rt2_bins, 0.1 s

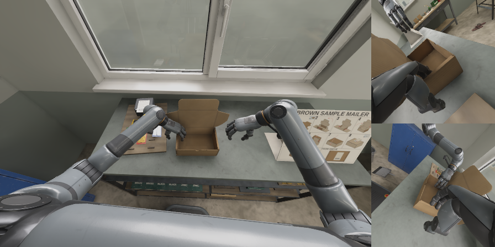R 464 -214 1029, 0 -1 -100, 10 99 -1, 44, tips 17 17 123, 26 77 125, 6 77 125, -15 77 121. L 510 104 906, 0 0 -100, 0 100 0, 62, tips 21 -10 124, 27 -90 126, 6 -88 125, -16 -87 122. Base. Head 5 52. Camera 125 7 1545, 61 5 -79, 9 -100 0

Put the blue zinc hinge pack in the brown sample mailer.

0 128 128 128 128 128 128 138 128 128 128 128 128 128 128 128 128 128 128 128 128 128 128 128 128 128 67 128 128 128 128 128 128 128 128 128 128 128 128 128 128 128 128 128
